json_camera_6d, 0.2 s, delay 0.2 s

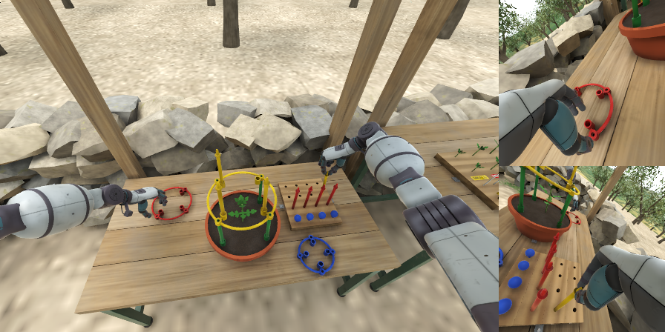R 374 26 971, 0 70 72, -97 -18 17, 0, tips 21 43 153, 25 68 155, 9 54 91. L -452 204 974, 0 69 72, -52 62 -59, 61, tips 22 -17 153, 34 -98 155, 9 -98 154. Head 3 46. Camera 909, 0 -70 -72
{"right": {"position": [0.374, 0.026, 0.971], "rotation": [-0.246, 0.693, -0.677, -0.969, -0.179, 0.169], "gripper": 0.000, "thumb": [0.021, 0.043, 0.153], "index": [0.025, 0.068, 0.155], "middle": [0.009, 0.054, 0.091]}, "left": {"position": [-0.452, 0.204, 0.974], "rotation": [0.853, 0.376, -0.361, -0.521, 0.617, -0.589], "gripper": 0.061, "thumb": [0.022, -0.017, 0.153], "index": [0.034, -0.098, 0.155], "middle": [0.009, -0.098, 0.154]}, "head": [0.051, 0.800]}

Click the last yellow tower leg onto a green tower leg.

{"right": {"position": [0.372, 0.004, 0.948], "rotation": [-0.246, 0.694, -0.677, -0.969, -0.179, 0.168], "gripper": 0.000, "thumb": [0.022, 0.053, 0.150], "index": [0.026, 0.059, 0.152], "middle": [0.009, 0.053, 0.085]}, "left": {"position": [-0.452, 0.203, 0.974], "rotation": [0.853, 0.376, -0.361, -0.521, 0.618, -0.589], "gripper": 0.061, "thumb": [0.022, -0.018, 0.153], "index": [0.034, -0.099, 0.154], "middle": [0.009, -0.098, 0.154]}, "head": [0.051, 0.801]}
